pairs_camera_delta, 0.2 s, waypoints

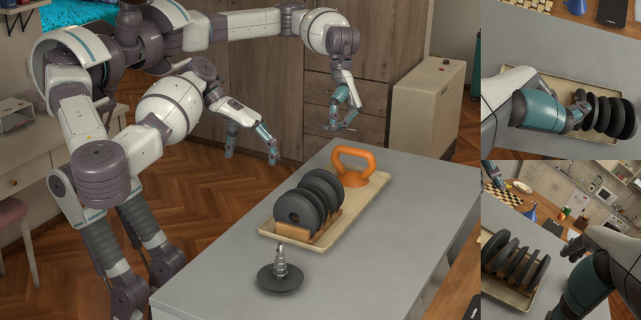R 28 -14 1744, 16 91 38, 83 8 -55, 119, tips 21 -14 152, 34 129 154, 9 130 155. L 249 -97 1883, -62 78 -3, -76 -61 -22, 0, tips 73 -57 142, 29 -60 150, 7 -61 148. Base. Camera 1004, -3 -89 -45

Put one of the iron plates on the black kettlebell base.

R: position x=+13 y=-11 z=+56 rotation rx=-0.6 ry=+0.2 rz=-0.8 thumb thumb_x=+0 thumb_y=+0 thumb_z=+0 index index_x=-1 index_y=+0 index_z=+0 | L: position x=+2 y=+2 z=+4 rotation rx=-2.0 ry=-8.6 rz=+4.4 grip=+1 thumb thumb_x=+3 thumb_y=-1 thumb_z=-1 index index_x=+0 index_y=+0 index_z=+0 middle middle_x=+0 middle_y=+0 middle_z=+0
